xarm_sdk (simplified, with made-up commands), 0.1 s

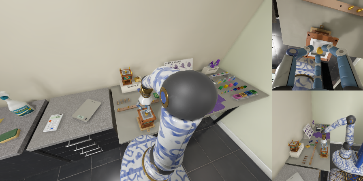R 374 -36 191, 0 1 -100, -29 -96 0, 27, tips 0 -21 147, 19 11 147, -18 11 147. Base. Camera 18 129 760, 69 -19 -70, -27 -96 0
arm.set_servo_cartesian([374.4, -35.9, 190.6, -179.7, 0.1, -17.1])
arm.set_gripper_position(162)
arm.move_thumb(0.0, -21.5, 146.7)
arm.move_index(18.8, 10.6, 146.9)
arm.move_middle(-18.3, 11.2, 146.8)
base.move(0.0, 0.0, 0.0)

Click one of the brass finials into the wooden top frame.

arm.set_servo_cartesian([412.7, -12.5, 179.5, -179.8, 0.2, -4.9])
arm.set_gripper_position(157)
arm.move_thumb(0.0, -21.3, 146.7)
arm.move_index(18.5, 10.4, 146.9)
arm.move_middle(-17.9, 10.8, 147.1)
